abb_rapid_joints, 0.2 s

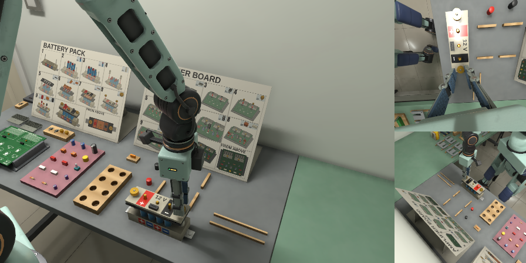R joints -10 23 -11 129 8 29 -129, 398 -2 117, 1 0 -100, 86 52 0, 26. Torso joints 393. Base. Camera 81 -350 675, 58 55 -59, 70 -72 2
MoveAbsJ [-10.1,22.6,-11.3,129.0,8.4,28.6,-128.9], vmax, fine, tool0;
g_MoveTo 25.7;
Set_torso [392.7];
Set_base [0.0,0.0,0.0];

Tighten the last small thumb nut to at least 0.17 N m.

MoveAbsJ [-4.4,22.7,-5.2,129.0,4.4,28.2,-150.5], vmax, fine, tool0;
g_MoveTo 26.3;
